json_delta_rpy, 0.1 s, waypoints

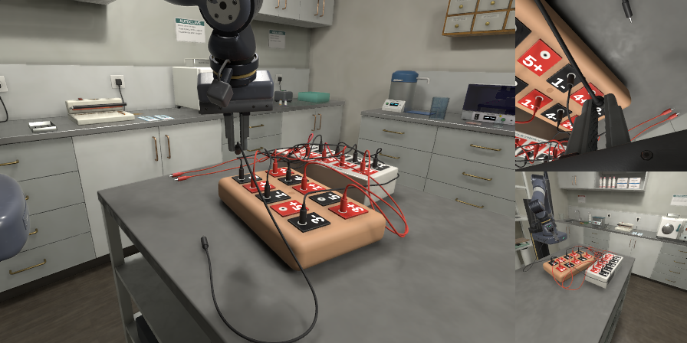R 486 -281 1044, 25 29 -92, -84 54 -5, 11. Base. Camera 190 -686 1170, 61 72 -34, 77 -64 2

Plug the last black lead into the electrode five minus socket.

{"arm": {"position": {"x": 53.2, "y": -19.0, "z": 21.0}, "rotation": {"roll": -11.1, "pitch": 7.0, "yaw": 0.8}, "grip": 0.00}, "base": {"forward": 0.2, "left": 0.1, "turn_left": 0.0}}
